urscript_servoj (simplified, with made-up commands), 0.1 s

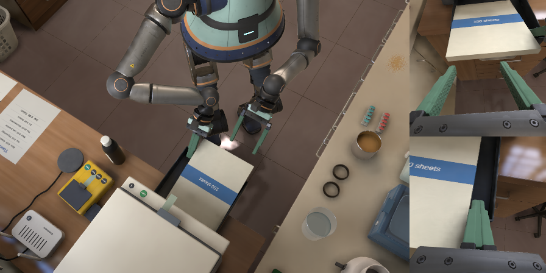R joints 62 55 -97 123 -156 98 125, 405 -322 42, 44 -51 -74, -76 -66 0, 0. L joints 27 2 -51 99 -160 62 5, 454 -138 85, 47 -63 -62, -80 -60 1, 80. Torso joints 322. Camera 907 -386 1281, -40 10 -91, 34 94 -5
right: servoj([1.0762, 0.9597, -1.7007, 2.1455, -2.7215, 1.7162, 2.1794])
right: rq_move(255)
left: servoj([0.4690, 0.0348, -0.8893, 1.7243, -2.7862, 1.0789, 0.0796])
left: rq_move(0)
set_torso([0.322])

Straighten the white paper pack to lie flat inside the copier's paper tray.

right: servoj([1.0723, 0.9614, -1.7026, 2.1409, -2.7270, 1.7090, 2.1793])
right: rq_move(254)
left: servoj([0.4645, 0.0291, -0.8911, 1.7176, -2.8008, 1.0745, 0.0876])
